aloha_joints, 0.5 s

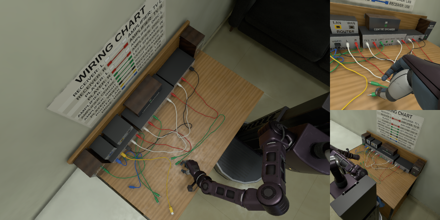R joints 124 -16 146 111 -23 25 -22, 434 -384 121, 35 -35 -87, -71 -71 0, 9, tips 12 24 105, 13 55 105, 6 37 62, -8 34 56, -18 33 50. Torso joints 562. Base. Camera 462 -471 1240, -19 -15 -97, -61 79 0
[2.157, -0.284, 2.549, 1.931, -0.405, 0.434, -0.388, 0.12, 0.012, 0.024, 0.105, 0.013, 0.055, 0.105, 0.006, 0.037, 0.062, -0.008, 0.034, 0.056, -0.018, 0.033, 0.050, 0.562, 0.000, 0.000, 0.000]

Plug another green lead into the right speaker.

[1.984, -0.303, 2.388, 2.110, -0.570, 0.019, -0.257, 0.12, 0.012, 0.023, 0.105, 0.012, 0.055, 0.105, 0.006, 0.036, 0.062, -0.008, 0.034, 0.055, -0.017, 0.033, 0.050, 0.561, 0.000, 0.000, 0.000]
